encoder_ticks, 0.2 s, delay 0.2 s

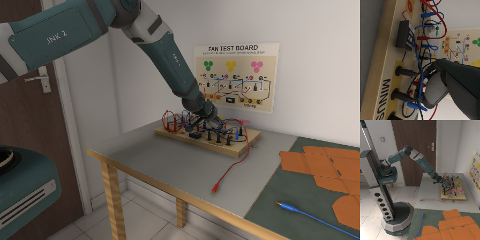R joints 26 55 87 -17 -59, 702 -330 45, 21 -67 -71, 95 30 -1, 0, tips 16 37 106, 19 57 109, 6 45 63. Torso joints 596. Base. Camera -124 -415 364, 90 30 -31, 31 -95 -3
2339,2678,3036,1851,1377,0,16,37,106,19,57,109,6,45,63,596,0,0,2048

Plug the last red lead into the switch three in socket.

2340,2687,3018,1891,1411,0,21,61,90,24,34,91,6,45,63,596,0,0,2048
